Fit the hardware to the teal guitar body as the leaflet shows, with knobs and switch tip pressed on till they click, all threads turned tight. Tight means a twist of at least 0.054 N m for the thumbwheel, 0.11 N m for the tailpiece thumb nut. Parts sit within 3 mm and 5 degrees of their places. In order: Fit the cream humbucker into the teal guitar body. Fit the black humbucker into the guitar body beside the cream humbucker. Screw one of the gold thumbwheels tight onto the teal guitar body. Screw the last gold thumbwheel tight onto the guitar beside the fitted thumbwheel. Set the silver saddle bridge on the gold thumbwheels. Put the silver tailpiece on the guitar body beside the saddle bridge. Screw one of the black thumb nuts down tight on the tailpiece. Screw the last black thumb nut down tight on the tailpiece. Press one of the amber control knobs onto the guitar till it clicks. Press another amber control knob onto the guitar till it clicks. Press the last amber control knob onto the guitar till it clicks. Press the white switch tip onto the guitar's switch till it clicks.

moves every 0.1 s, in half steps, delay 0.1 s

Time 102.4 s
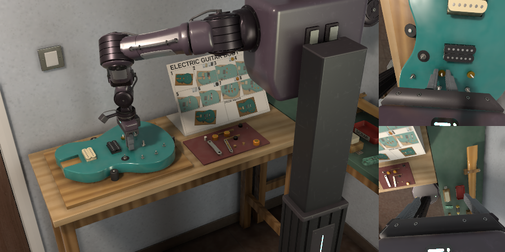C531 R622658667500600500593500537110e677569620 L436740609500600500457500590018e445621553

hold
hold
L501498499500500500510
L501498499500500500509
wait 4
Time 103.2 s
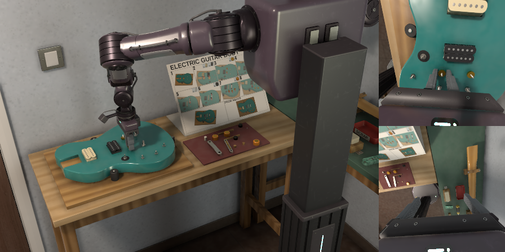C531 R622658667500600500593500537110e677569620 L436740609500600500457500590027e445621553

hold
L501498499500468500500
L501500499500422500500
L501500496500396500500
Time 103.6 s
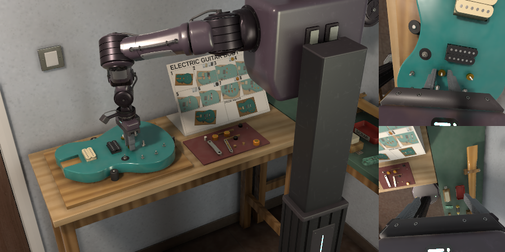C531 R622658667500600500593500537110e677569620 L436739609500600500441500581027e445621553

L500498497500388500500
L500498497500386500500
L501498499501386501500
L501498499500386500500
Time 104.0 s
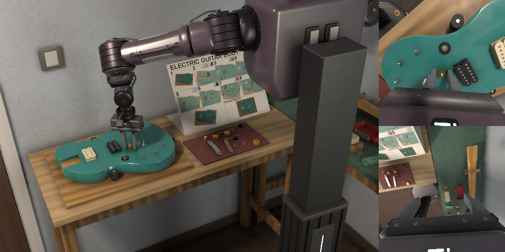C531 R622658667500600500593500537110e677569620 L436740609500600500400500498027e445625549

L501500499500388500500
L501500499500388500500
L503498497500388500500e501506501
L501498499500388500500
